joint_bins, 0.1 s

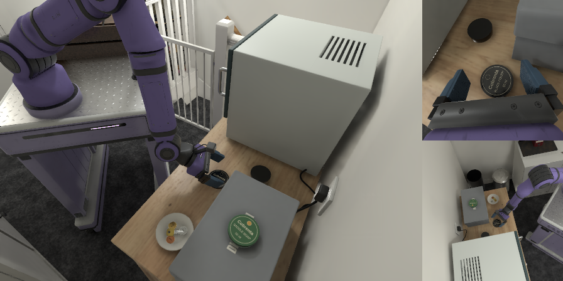R joints -59 56 -12 114 151 51 16, 620 478 876, 25 79 -55, 95 -30 0, 94. Camera 1046 345 1493, -67 17 -73, 23 97 2

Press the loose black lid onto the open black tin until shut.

128 132 128 126 129 130 127 255
